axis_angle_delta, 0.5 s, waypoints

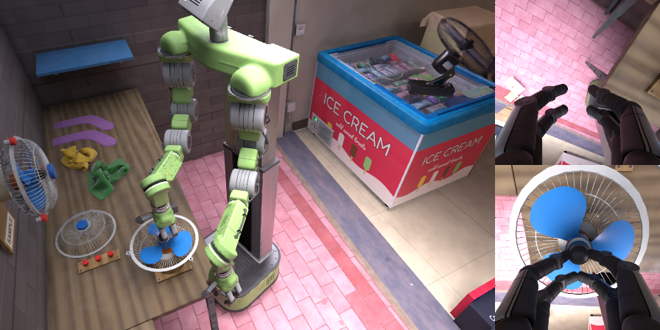R 429 132 185, 0 0 -100, -28 -96 0, 22, tips 18 -17 147, 18 22 146, -18 5 142, -18 -6 142. L 409 424 125, 0 -1 -100, 13 -99 1, 30, tips 18 23 147, 18 -23 147, -18 -23 146, -18 23 147. Base. Camera 717 860 1196, -51 -53 -68, -72 69 0

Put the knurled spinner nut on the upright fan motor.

right position: 1.7 0.9 -0.1; rotation: 0.00 0.00 -1.00 64.9; gripper: 0.8; thumb: 0.0 1.8 -0.8; index: 0.0 -2.6 -1.1; middle: 0.0 -1.1 -0.6; ring: 0.0 1.0 -0.5
left position: 0.0 -0.1 0.0; gripper: 3.0; thumb: 0.0 0.0 0.0; index: 0.0 0.0 0.0; middle: 0.0 0.0 0.0; ring: 0.0 0.0 0.0
base: 0.0 0.0 0.0
